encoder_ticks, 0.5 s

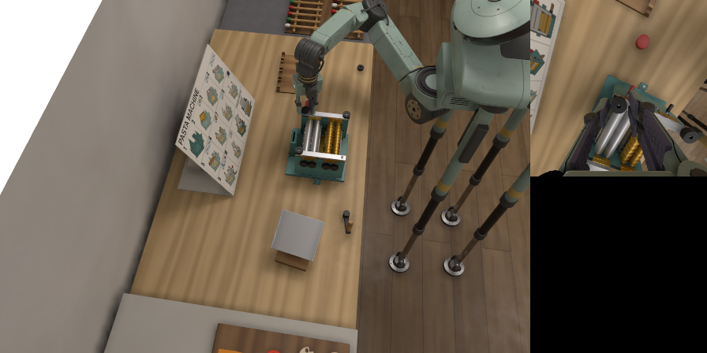R joints 54 110 -67 113 -63 102 130, 622 54 145, 0 0 -100, -90 -43 0, 31. Torso joints 550. Base. Camera 561 1107 1387, 10 -52 -85, -99 -16 -2
2661,3296,1280,3331,1336,3206,3530,31,550,0,0,2048

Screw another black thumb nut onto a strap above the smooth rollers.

2647,3268,1298,3331,1320,3233,2765,31,549,0,0,2048
